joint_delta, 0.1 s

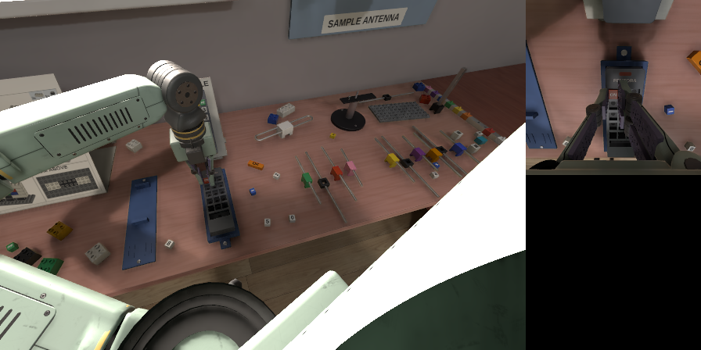R joints -45 108 82 124 70 86 -60, 590 -131 52, 0 -1 -100, -33 -94 0, 13. Torso joints 531. Base. Camera 217 -44 495, 51 -37 -78, -58 -81 0

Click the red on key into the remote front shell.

R499501499501499500500510 B500500500
